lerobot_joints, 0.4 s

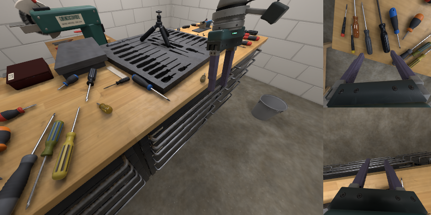R joints 20 62 -25 92 73 -104 27, 239 -359 82, -28 9 -96, 22 97 2, 43. L joints 54 53 -53 86 68 -91 -130, 388 298 124, 8 -3 -100, 42 -91 6, 80. Torso joints 741. Camera 157 -53 283, 48 -44 -76, -68 -74 0
{"right_j1.pos": 19.9, "right_j2.pos": 62.4, "right_j3.pos": -24.5, "right_j4.pos": 92.3, "right_j5.pos": 72.9, "right_j6.pos": -103.7, "right_j7.pos": 26.9, "right_grip.pos": 54, "left_j1.pos": 54.0, "left_j2.pos": 52.8, "left_j3.pos": -52.5, "left_j4.pos": 86.2, "left_j5.pos": 68.1, "left_j6.pos": -90.8, "left_j7.pos": -129.6, "left_grip.pos": 100, "t1.pos": 740.8}

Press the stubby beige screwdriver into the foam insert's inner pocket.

{"right_j1.pos": 33.7, "right_j2.pos": 59.1, "right_j3.pos": -38.7, "right_j4.pos": 83.6, "right_j5.pos": 68.7, "right_j6.pos": -106.6, "right_j7.pos": 8.1, "right_grip.pos": 54, "left_j1.pos": 54.0, "left_j2.pos": 52.8, "left_j3.pos": -52.5, "left_j4.pos": 86.1, "left_j5.pos": 68.1, "left_j6.pos": -90.8, "left_j7.pos": -129.7, "left_grip.pos": 100, "t1.pos": 741.1}
